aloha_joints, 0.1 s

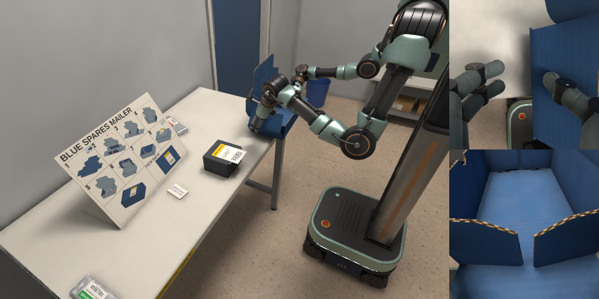R joints 16 0 62 70 -86 -11, 492 -16 36, 0 94 -34, 100 1 0, 126, tips 0 -86 137, 12 90 136, -12 88 137. L joints 2 23 113 35 -89 102, 495 272 104, 36 -23 -90, -5 -97 23, 40, tips 0 29 146, 12 -28 146, -12 -28 147. Torso joints 761. Base. Camera 85 1110 750, 44 -62 -64, -84 -54 -6
[0.033, 0.410, 1.978, 0.616, -1.558, 1.773, 0.31, 0.000, 0.029, 0.146, 0.012, -0.028, 0.146, -0.012, -0.028, 0.147, 0.285, -0.003, 1.080, 1.225, -1.504, -0.197, 1.00, 0.000, -0.086, 0.137, 0.012, 0.090, 0.136, -0.012, 0.088, 0.137, 0.761, 0.000, 0.000, 0.000]

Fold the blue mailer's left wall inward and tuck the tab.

[0.019, 0.399, 1.959, 0.711, -1.490, 1.740, 0.32, 0.000, 0.030, 0.146, 0.012, -0.028, 0.146, -0.012, -0.028, 0.147, 0.285, -0.003, 1.081, 1.225, -1.503, -0.195, 1.00, 0.000, -0.083, 0.138, 0.012, 0.087, 0.137, -0.012, 0.087, 0.137, 0.761, 0.000, 0.000, 0.000]
